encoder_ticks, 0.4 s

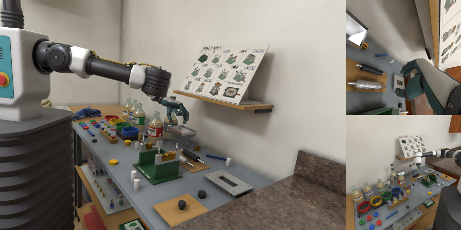R joints -2 81 105 -153 106 -109, 311 -589 204, -34 -34 -88, 33 -92 22, 44, tips 15 17 125, 24 76 126, 7 76 125, -10 40 66, -22 39 59. Torso joints 417. Base. Camera -731 -667 471, 97 10 -22, 12 -99 8
2021,2972,3242,305,3255,806,44,15,17,125,24,76,126,7,76,125,-10,40,66,-22,39,59,417,0,0,2048

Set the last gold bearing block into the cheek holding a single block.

2022,2971,3246,304,3258,806,44,15,17,125,23,77,126,7,76,125,-10,40,66,-21,40,59,417,-10,-40,2091
